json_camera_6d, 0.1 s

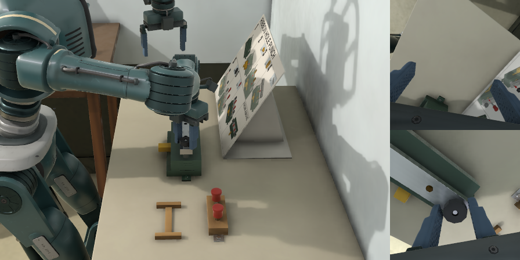R -24 28 1447, 0 85 52, 78 32 -53, 38. L -94 -247 1719, -1 86 52, 93 -19 32, 110. Base. Camera 1673, 0 -85 -52
{"right": {"position": [-0.024, 0.028, 1.447], "rotation": [0.622, -0.408, 0.668, 0.783, 0.324, -0.531], "gripper": 0.038}, "left": {"position": [-0.094, -0.247, 1.719], "rotation": [-0.373, -0.482, 0.793, 0.928, -0.187, 0.323], "gripper": 0.110}, "base": [0.000, 0.000, 0.000]}

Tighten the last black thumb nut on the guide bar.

{"right": {"position": [-0.024, 0.028, 1.447], "rotation": [0.620, -0.408, 0.670, 0.784, 0.322, -0.530], "gripper": 0.025}, "left": {"position": [-0.094, -0.247, 1.719], "rotation": [-0.373, -0.482, 0.793, 0.928, -0.187, 0.322], "gripper": 0.110}, "base": [0.000, 0.000, 0.000]}
